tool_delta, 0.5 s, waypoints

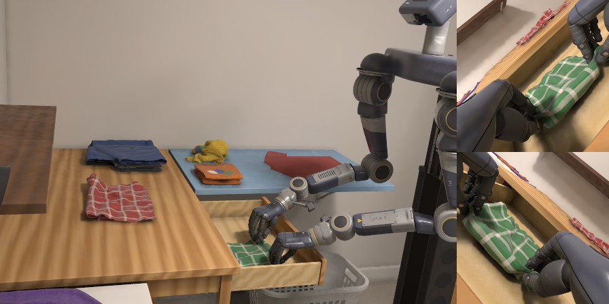R 168 745 1598, -31 92 -24, -73 -39 -56, 0, tips 16 36 125, 21 52 126, 3 51 126, -12 47 122, -28 49 109. L 215 744 1443, -38 92 3, 92 39 -6, 0, tips 15 -37 126, 22 -52 126, 1 -50 126, -12 -47 122, -28 -49 109. Base. Camera 1493, 2 27 96, 100 -9 0

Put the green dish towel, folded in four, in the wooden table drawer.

R502494498501500500500t503533483i497477489m502489495r500501500l500500500 L502505498500500500500t504462481i496523489m503511494r500500500l500500500 B500500500
